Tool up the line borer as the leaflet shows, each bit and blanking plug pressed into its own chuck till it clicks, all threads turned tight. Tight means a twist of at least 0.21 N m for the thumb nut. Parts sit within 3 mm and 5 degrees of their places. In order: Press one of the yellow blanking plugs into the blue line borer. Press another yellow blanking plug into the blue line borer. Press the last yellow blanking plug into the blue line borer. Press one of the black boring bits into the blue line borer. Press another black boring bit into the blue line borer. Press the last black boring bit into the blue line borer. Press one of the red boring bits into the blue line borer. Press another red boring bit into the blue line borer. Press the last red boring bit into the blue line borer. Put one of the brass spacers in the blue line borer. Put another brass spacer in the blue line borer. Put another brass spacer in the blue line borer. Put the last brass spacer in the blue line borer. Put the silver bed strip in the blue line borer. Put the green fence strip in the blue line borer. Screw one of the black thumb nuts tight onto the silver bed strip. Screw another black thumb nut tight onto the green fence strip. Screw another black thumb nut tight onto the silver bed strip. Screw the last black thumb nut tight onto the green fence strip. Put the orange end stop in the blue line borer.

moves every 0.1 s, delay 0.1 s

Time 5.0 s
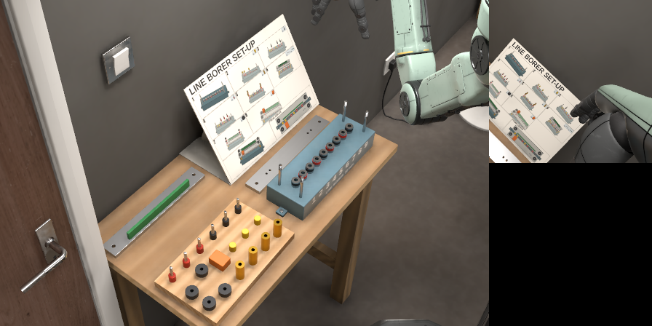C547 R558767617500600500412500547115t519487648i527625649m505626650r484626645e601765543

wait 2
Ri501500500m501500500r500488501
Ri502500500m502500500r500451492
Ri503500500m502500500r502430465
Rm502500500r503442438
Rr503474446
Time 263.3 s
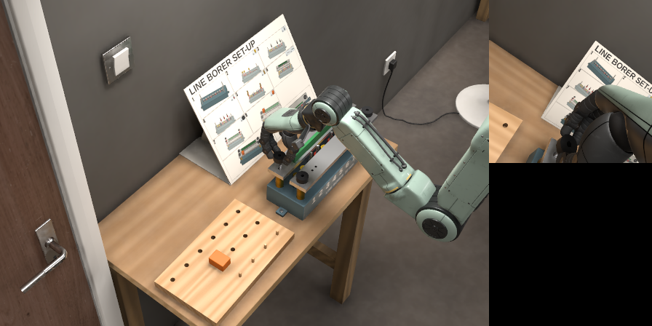C547 R520814546500600500426500567022t520535648i531577650m508575649r486551567e608798488

R500502500
hold
hold
R501500499
R501501498501500501500
R501503499
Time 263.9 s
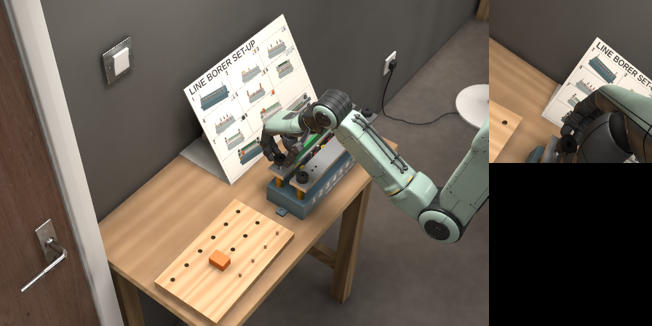C547 R520816546500600500426500567022t520535648i531577650m508575649r486551567e610798487

R501505500500500501500
R500505500
R500505500
R500506500
R500505500
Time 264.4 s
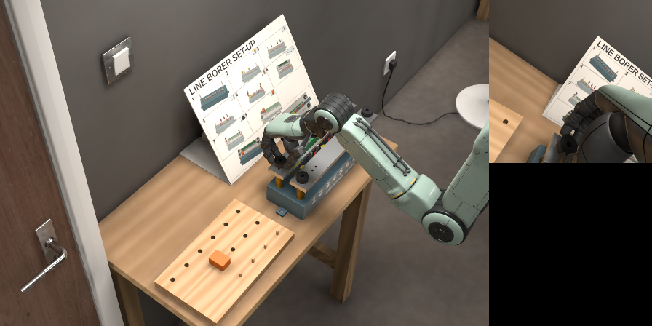C547 R521818546499600501426498567022t519535648i531577650m508575649r486551567e611799486

R500502499
hold
hold
Rt501507498i499496499m500497499
R500499499t501500500i500499500m500499500
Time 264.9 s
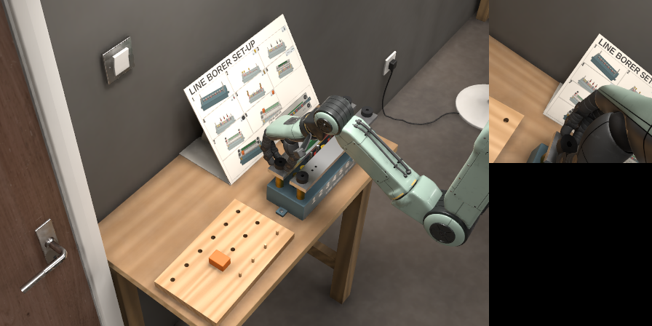C547 R521820546498600501426498568022t519535648i531577650m508575649r486551567e612799486

Rt500499500i500501500m500501500
R499499500
R498498500504500504500t500499500i500501500m500501500
R498497501508501508500i500501500m500501500
R498497501510501510500t500496500i500505500m500505500r500500501
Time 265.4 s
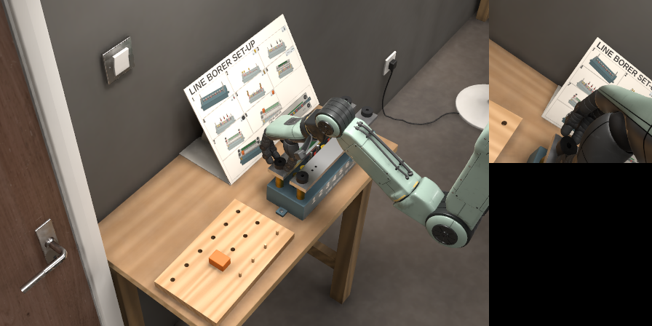C547 R520819546494600505426493567027t519531649i531578650m508577650r486551567e613799485

R496497502510500509500t501494500i500507500m500509500r500498506
R488498499506500505500t501495500m500507500r500499506
R480500497502500502500t501498499i499503500r500499506
R478501504r500499506
R482502513t499503499r500499506
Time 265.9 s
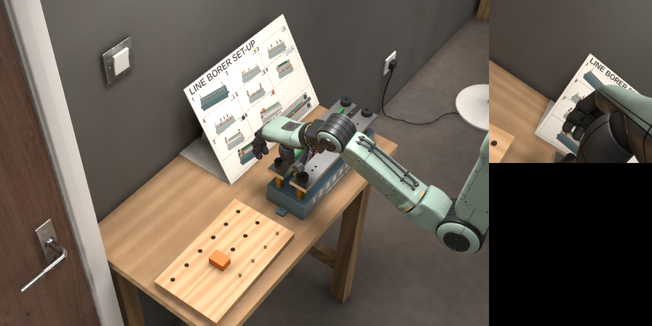C547 R513818546484597516428478566044t521522649i531586650m508585650r486550574e618800481

R493501521r500499504
R504500523t498502500
R515500518
R524502510t492499501
R526503497t491494501
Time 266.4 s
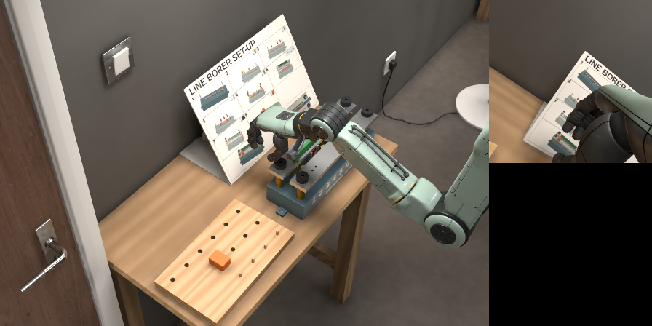C547 R512817556484597516429477566034t524533647i530586650m508585650r486548579e613799485

R521502485t494490502
R510502477t498488502
R498502476t502489502
R486502481t505493501
R479501490t507498501
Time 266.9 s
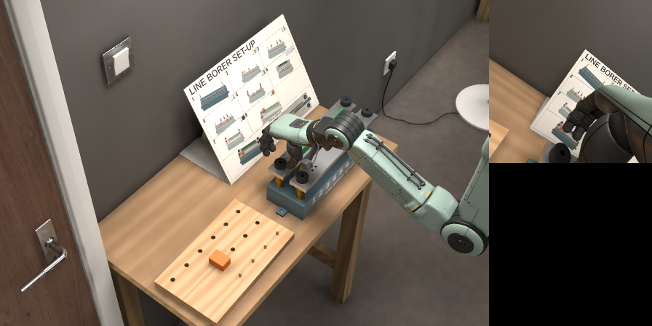C547 R518818548484597516428477566046t513520649i530586650m508585650r486548579e620800480

R478501503t506503500
R482501513t505507500
R492501520t502509499
R503500523t499509499
R515500518t496507499
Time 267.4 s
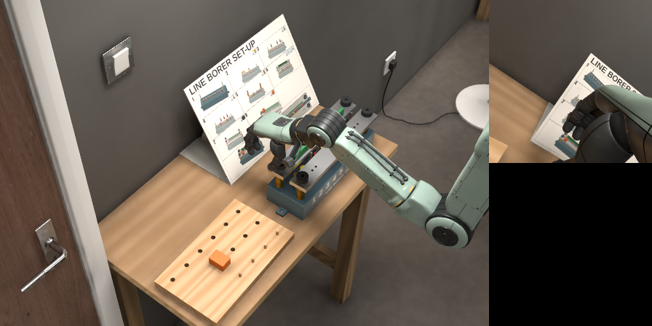C547 R509818552484598515428478566044t526523649i530586650m508585650r486548579e613799484

R524501510t493503499
R525502498t491497500
R521502486t493491501
R511502477t496487502
R499502474t500486502
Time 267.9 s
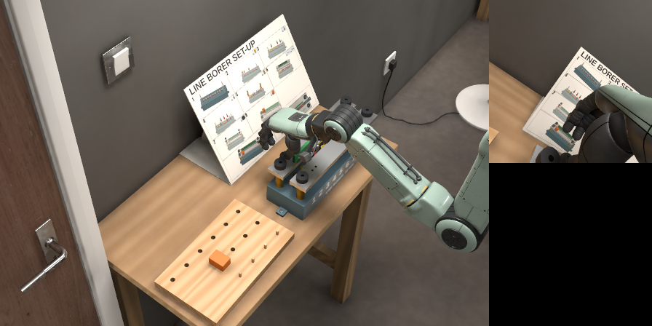C547 R519818553484597516429477566032t514534647i530586650m508585650r486548579e618800482

R486502479t506489502
R478502489t509495501
R477502503t509501501
R481501514t507505500
R493501520t503507500
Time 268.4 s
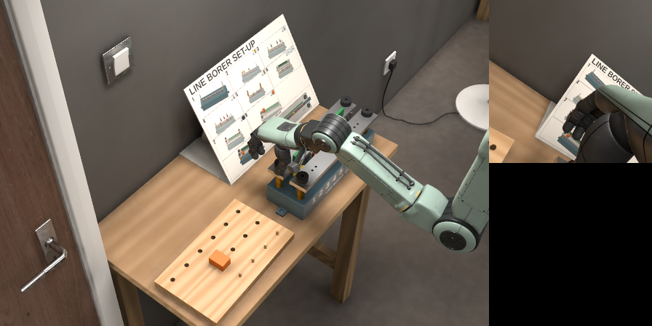C547 R511819548484597516428478566049t521518649i530586650m508585650r486548579e616799482

R504501522t500508499
R516501518t495506499
R524501510
R526502498t489495501
R522503486t490490502
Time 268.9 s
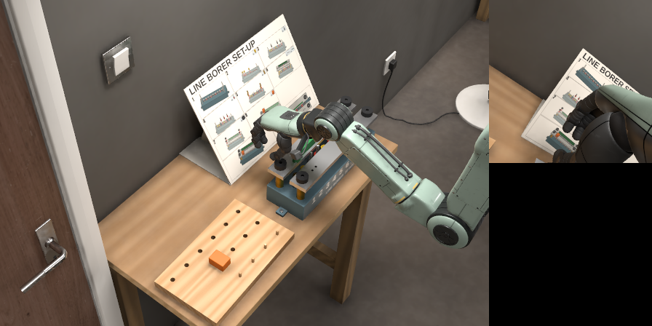C547 R515818556484597516429477567030t524536647i530586650m508585650r486548579e614799484

R511503477t494486502
R499502474t499485502
R486502479t504489501
R478502489t507496501
R478502502t508501501
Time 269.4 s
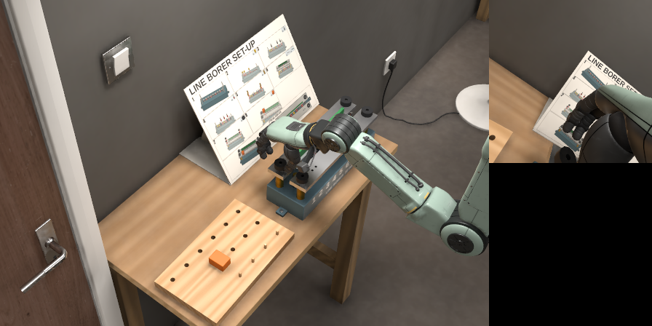C547 R516819546484597516428477566049t513517649i530586650m508585650r486548579e620800480

R481501513t507506501
R491501521t504509500
R503501524t501511499
R515500518t497509499
R524500510t492505499
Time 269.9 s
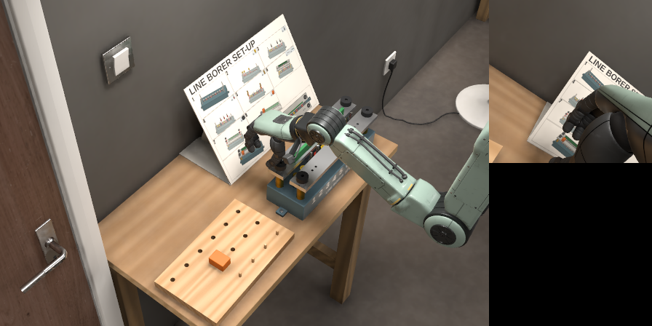C547 R510819554484597516429478566039t528527649i530586650m508585650r486548579e612799485

R527501498t491498500
R523502485t492492501
R511503476t496489501
R499503473t500488502
R485502479t505491502
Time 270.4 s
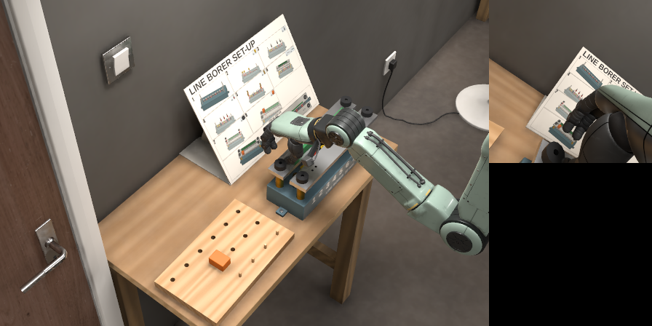C547 R520819550484597516429477566038t512528648i530586650m508585650r486548579e620800480

R477501488t508496501
R476501502t508501500
R479501515t506505500
R492501522t502505500
R504501524t500505500
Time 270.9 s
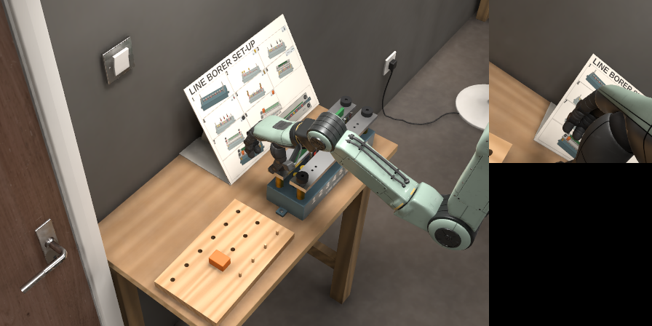C547 R509819550484598516428478566045t523522649i530586650m508585650r486548579e614799483

R517501518t496504499
R525501510t493501499
R527501497t491495500
R523501484t493490501
R511502475t496488502
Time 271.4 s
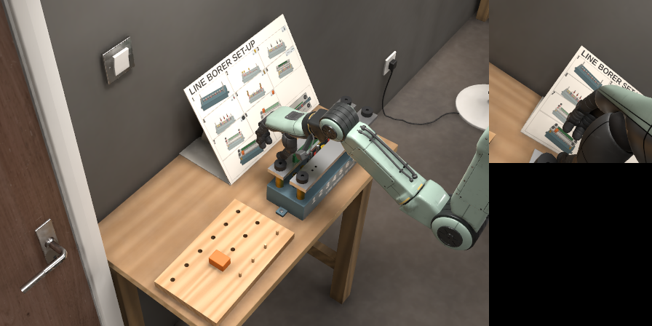C547 R518819555484597516429477566032t518534647i530586650m508585650r486548579e616799483

R498502473t500489502
R485501479t503493501
R477501489t506498501
R476501503t505501500
R480500514t504505500
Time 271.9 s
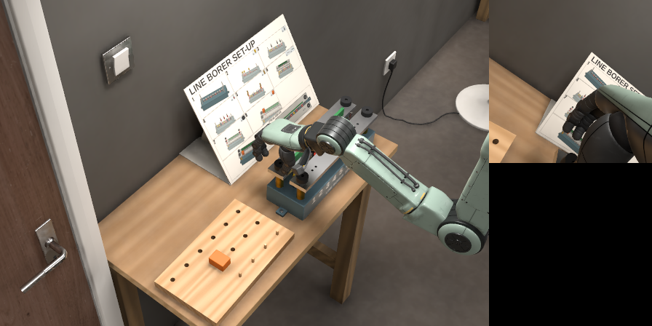C547 R513819546484597516428477566048t518519649i530586650m508585650r486548579e619800481

R492501521t502506500
R505501524t500506500
R517500519t496505499
R525500511t492501499
R527501497t491496500
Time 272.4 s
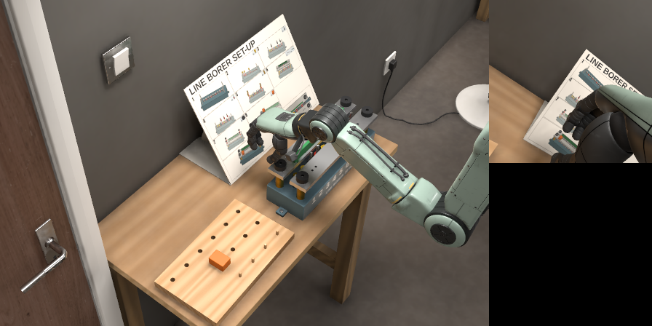C547 R512819556484597516429478566034t526532648i530586650m508585650r486548579e613799485

R524502484t492491501
R514501473t497489502
R506501469t500491501
R501500479t502495501
Rt503501500
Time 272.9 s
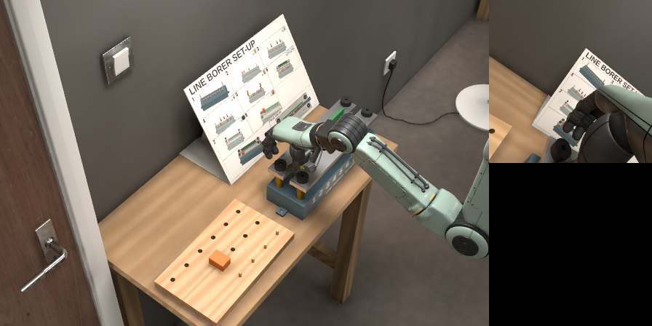C547 R521819546484597516428477566043t516523649i530586650m508585650r486548579e623800478

Rt503504500
hold
R500500500499499500500t501503500i500497500m500498500
R500502500497495497500t501505500i500494500m500495500
R499503501495491493500t501506500i500494500
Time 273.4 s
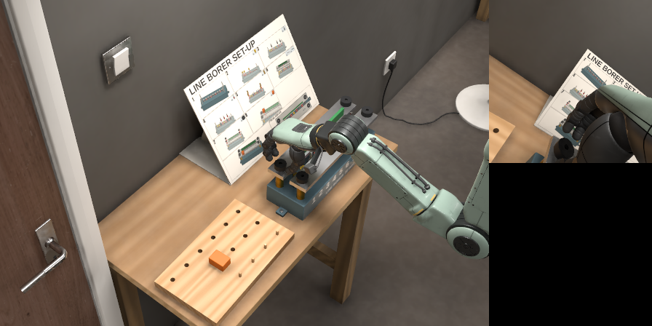C547 R521819546484598514427479565038t519527649i530584650m508584650r486548579e623800478

R498503503494489492500t500505500i500494500m500495500
R498504503494488492500t500505500i500494500m500495500
R499503502494488492500t500505500i500494500m500495500
R499502502494490493500t500500499i500494500m500495500
R499502501496494496500t500506499i500495499m500497499
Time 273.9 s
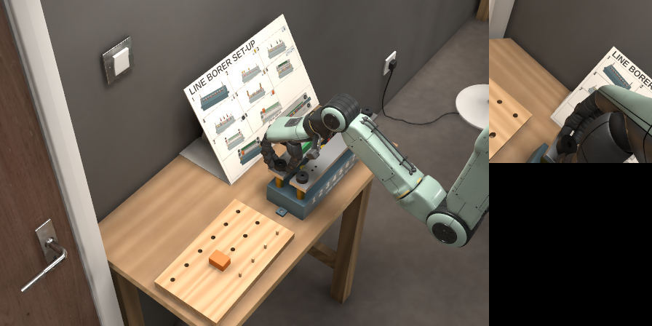C547 R521821546497600502413497549025t520533649i531576651m508577650r486548579e614799485

R500501501t501519494i499490496m500493496r500500497
Rt502531489i498486494m500489494r500500496
R501500500500501500500t502534488i497484494m499487494
R500500500500508500500m499486494r500500497
R500500500500515500500t501531489i497483494r500500497
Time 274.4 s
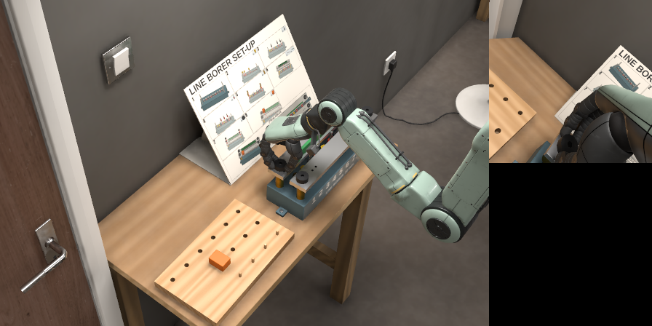C547 R521821546500600499412500548021t521535648i531574650m508576649r486548576e611799488

R501500501500518500500r500501497
R501500501500519500500t504531488r500501497
R501500501501519499500
R501500501501519499500t506531489i497485495r500501497
R501500501500520500500
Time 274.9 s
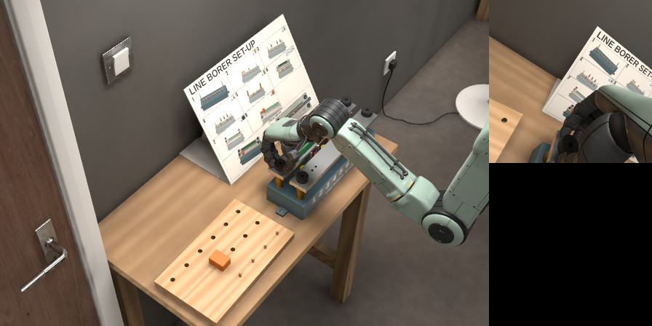C547 R520821546500600500434500575020t518535648i532573650m508577649r486549571e611799486

R502500501500520500500
R502500501500519500500t507531489m500484494r500501498
R501500501500519500500
R501500501500519499500
R501500501500519499500t510531489i495485494r500501499
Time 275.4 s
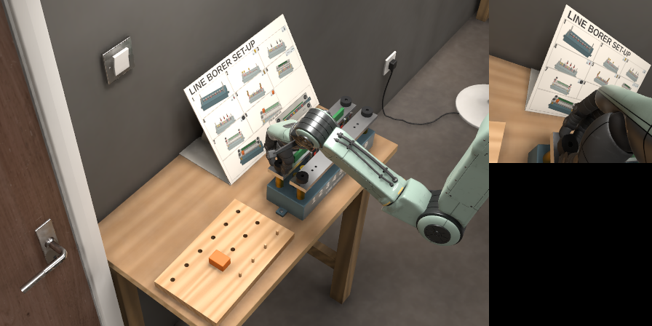C547 R520821546499600500465500594019t516536648i533573650m508577649r486551568e608798486

R502500501500519499500
R502499501500520500500
R502500500499520500500
R502500500499519499500t512531489i496484494m499484493
R503500500500519499500
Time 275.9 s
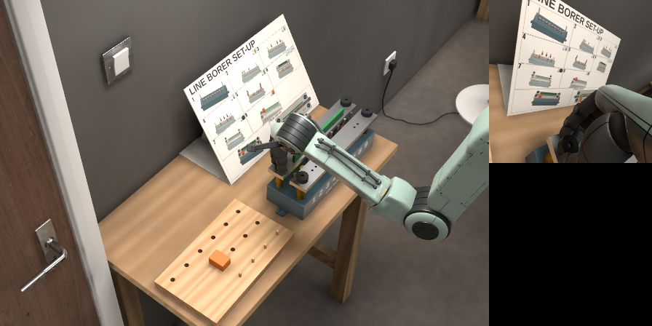C547 R520821546499600500500500600019t515536648i532573650m508577650r486552567e600797487

R503499500500519499500
R503499500499512499500t514531489
R503499500499505499500
hold
Rt515531488
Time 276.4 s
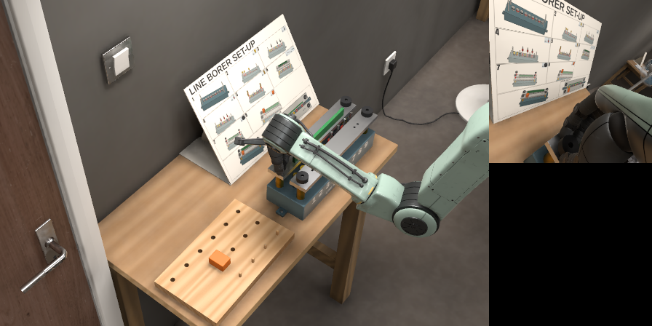C547 R520821546500600500520500598019t515536648i532572650m508577649r486552567e594795488

Rt512524492i497488496m499487495
Rt504508499i499496499m500496499
Rt499500500i500501500m501500500
Rt500499500m500501500
Ri499500500
R502499499t500500499i499500500m500501500
Rt500498499i499502499m500503499
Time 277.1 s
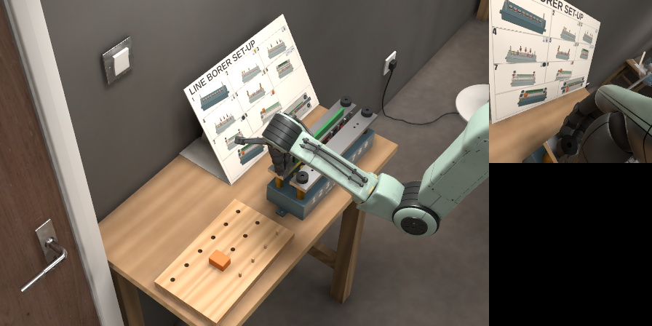C547 R521821546500600500521500598024t515533648i533576650m508578650r486552567e594795488

Rt501494500i499507499m500507500r500498504
Rt503494501i499509499r500497507
Rt503497501i499507500m500503501r500497508
Rt503499500i499502500r500499507
R499495500t502498500i499502500m500502500r500500505
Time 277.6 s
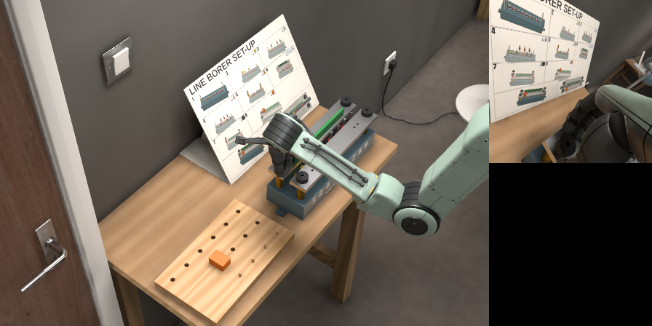C547 R521821546500600500522500598038t518528649i531585650m508585650r486548575e594795488

R499485499t501494500i500505500m500506499r500500503
R498479497t500492500i500507500m500508499r500500502
R495480492500499500500t500494500m500506500
R491486487500496500500
R489493485501489501500
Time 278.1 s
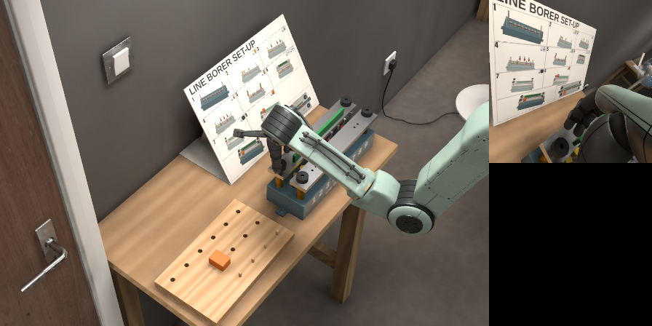C547 R519812543500600500520500598053t519520648i531592650m508592650r486549579e591794489

R487497481502484501500
R484499475502482501500
R481500471502482501500
R480501470502482501500
R480500470502482501500
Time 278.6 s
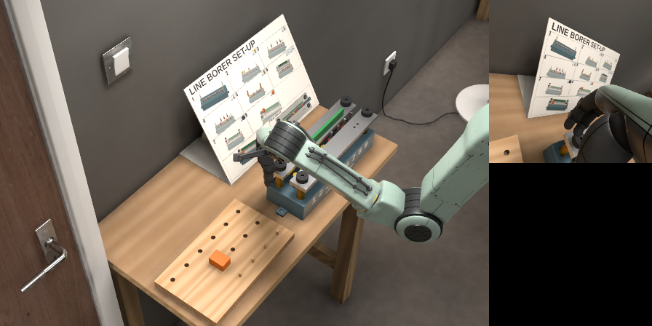C547 R511811530498600504489496599054t519520648i531592650m508593650r486549579e593795484

R480500469502482501500
R480500469502482502500
R480500470502482502500
R481501472502482501500
R482503473501482501500
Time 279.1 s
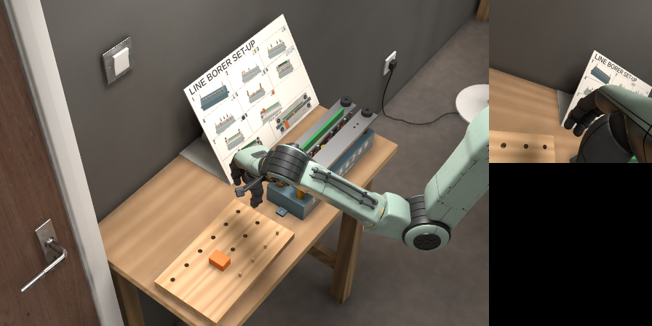C547 R499811513495600507455491589054t519520648i531592650m508593650r486549579e596796480

R484504476501482502500
R486505479502482502500
R488506481502482501500
R489508484502482501500
R489512485501484501500
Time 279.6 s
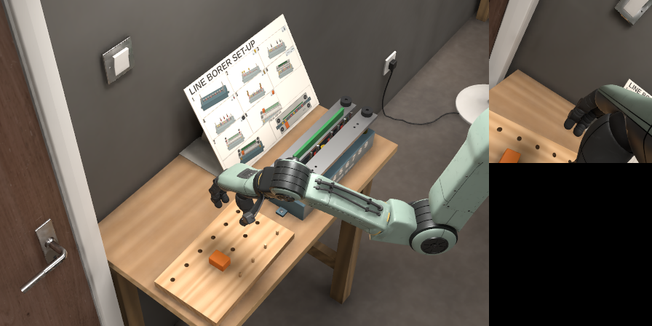C547 R491814501491599509428487568054t519520648i531592650m508593650r486549579e599797478

R489518484500490501500
R488527483500496501500
R488540483
R491547486
R496547493
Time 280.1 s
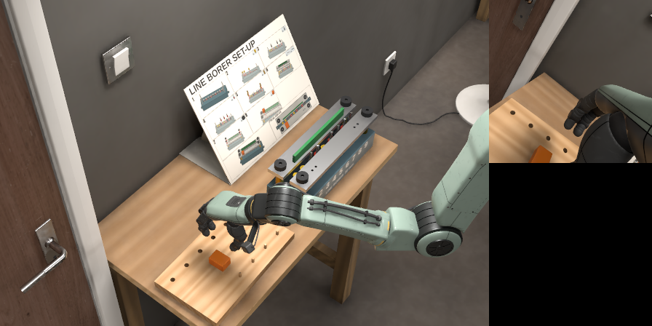C547 R485829491489599509420486558054t519520648i531592650m508593650r486549579e601797477

R499540499
R501527500
R501515500
R500507501
hold
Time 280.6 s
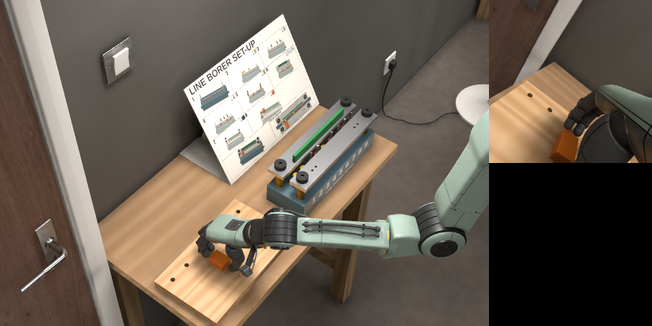C547 R484845490489599509420486558054t519520648i531592650m508593650r486549579e603798476

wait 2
R500500500
Rt500504500i500498500m500497500
R500501500t500506500i500496500m500495500
R500501500500500501500i500496500m500495500
Rt500504500i500496500m500495500
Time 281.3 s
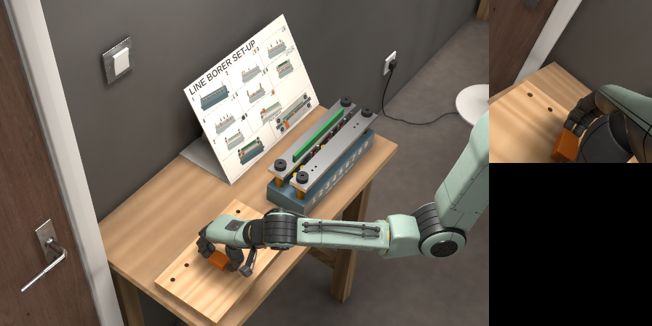C547 R484845490488599509420486558047t519523648i531590650m508589650r486549579e603798477

Rt500504500i500496500m500495500
Ri500496500m500499500
Rt500499500i500501500
R500501500t501505499i500499500m500497499r500500499
Rt501511498i499496499m500494498r500500496
Rt501515497i499493499m500492498
Rr500500496
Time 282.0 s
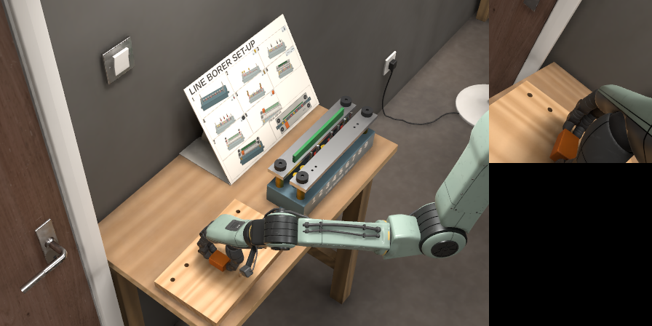C547 R484845490488599508420485558041t519526648i531587650m508586650r486549578e604798477

R500499500t501514497i500493499m499492498r500500497
R500497500r500500497
R499495500r500501497
R500494500m500492498r500501497
R500492500
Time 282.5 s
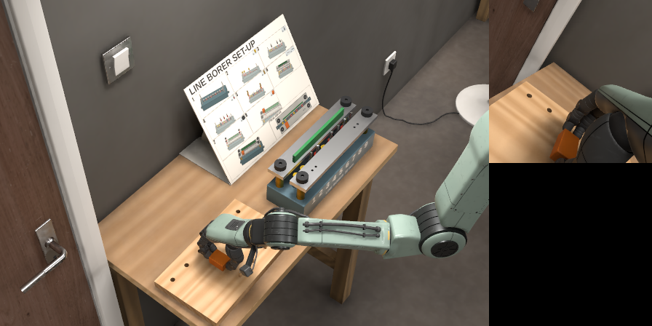C547 R484845490488599508420485558039t520527648i531586650m508585650r486549572e603798477

R500489500r500501497
R500482500
R501472502
R504460504r500501499
R509454508
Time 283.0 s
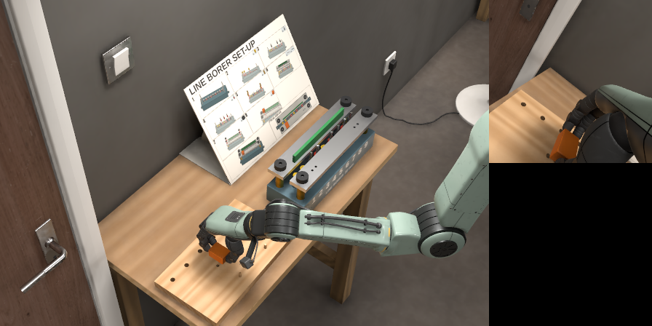C547 R484836490487599509420485558039t520527648i531585650m508585650r486550568e603798477

R515455514
R522461520
R528469527
R533478531
R537487534500501499500
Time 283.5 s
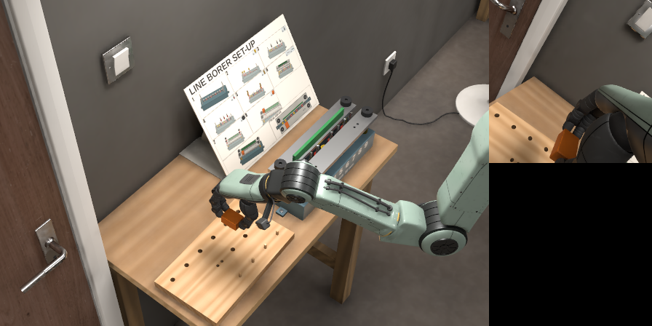C547 R494813500487599508420485558039t520527648i531585650m508585650r486551568e606798478

R538494535
R538498535501501499500
R538500535
R538500535
R538500535500501500500
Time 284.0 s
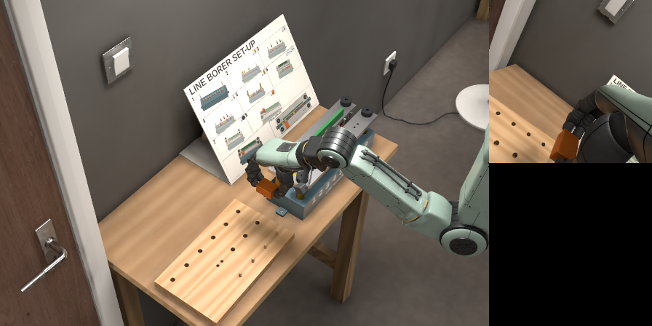C547 R514809519488599509420485559039t520527648i531585650m508585650r486551568e620800479

R538500535
R537500535501501499500
R537500534501501499500
R533504530
R525510523
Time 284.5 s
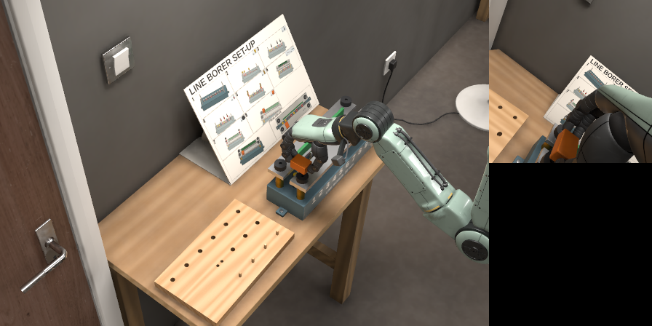C547 R535809539488599508421485559039t520527648i531585650m508585650r486551568e628800475

R515515514
R506516506
R502512502
hold
R500501500501501500500
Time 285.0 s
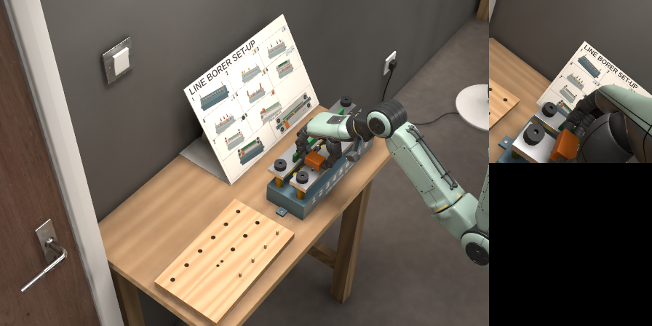C547 R542816546488599509421485560039t520527648i531585650m508585650r486551568e631799471

hold
hold
R500500500498500499500
R499501501496499499500
R499504502
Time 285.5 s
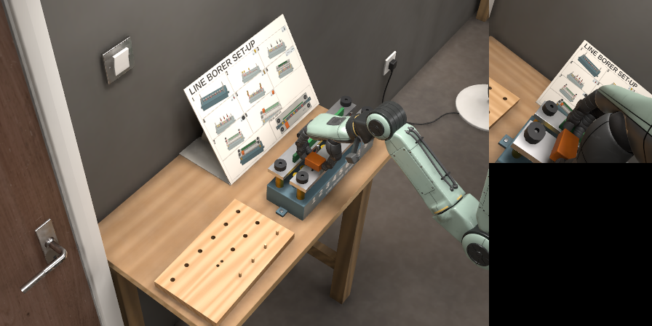C547 R543816546489599508421486560039t520527648i531585650m508585650r486551568e630799471

R500506501
R500507499
R500507499
hold
hold
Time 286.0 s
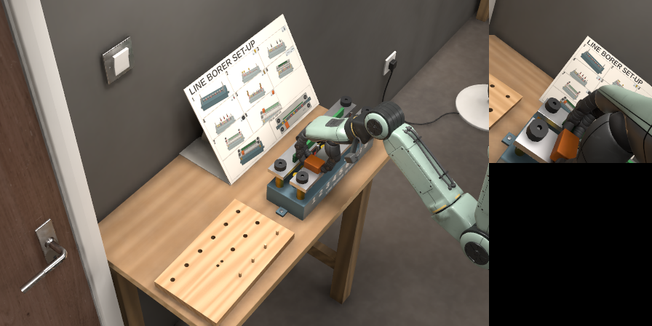C547 R542820546489599506421487560039t519527648i531586650m508585650r486551568e630799471

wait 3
R501500499
hold
hold
Rt500510498i499495499m500494498
R500499499t500504500i500498500m500498500
Rt500499500i500501500m500501500
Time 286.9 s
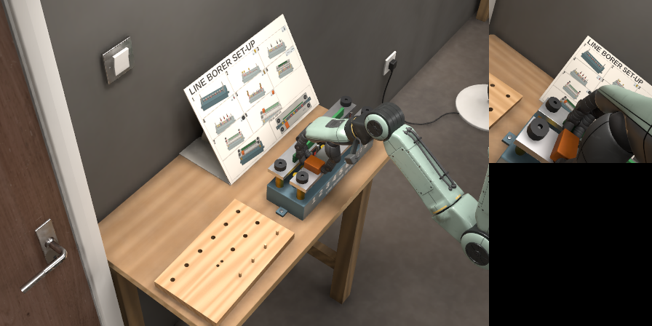C547 R542820546489599506421487560040t519527648i531586650m508586650r486551568e630799471

hold
Rt500499500i500501500m500501500
R500499500i500501500m500501500
Rt500498500i500503500m500503500
Rt500501500i500500499m500499500
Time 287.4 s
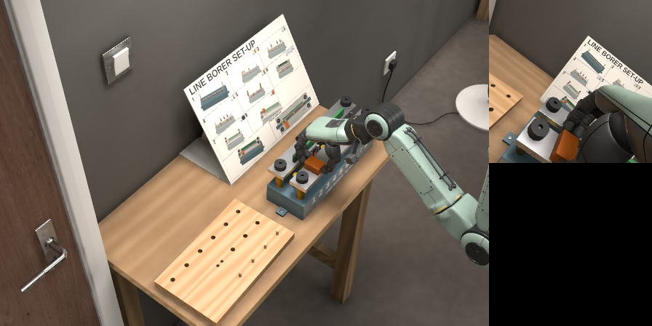C547 R542819546489599506421487560044t519525649i531588650m508588650r486551568e630799471

R500494500t500497500i500503500m500503500r500499501
R500485500t500494500i500506500m500506500r500498506
R500472500t500490500i500510501m500510500r500497508
R500461500t501489500i500511500m500511500r500498508
R500458500t501488500i500511500m500511500r500500506
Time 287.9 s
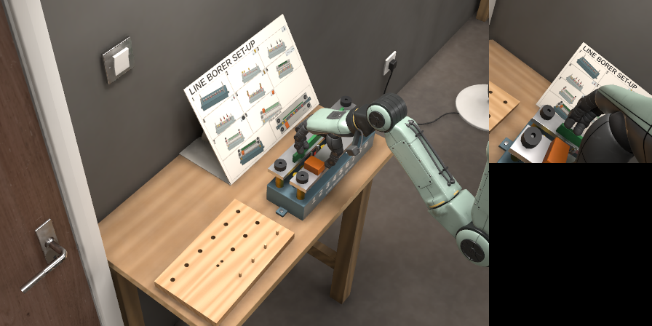C547 R542810546489599506421487560061t519517649i531597650m508596650r486548575e628800473

R500461500t500488500i500511500m500511500
R500469500t500488500i500510500m500511500r500500502
R500480500t500489500i500510500m500511500
R500490500t500489500i500510500m500510500
R500496500t500490500i500509501m500510500
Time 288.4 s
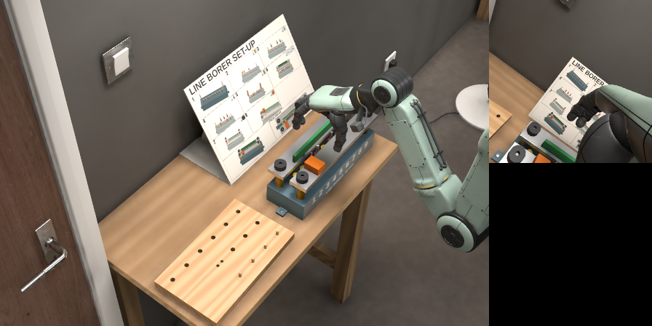C547 R543794546489599506421487560097t519498649i531614650m509614650r486548579e619800482

Rt500491499i500509499m500510500
hold
hold
hold
hold
R499500501
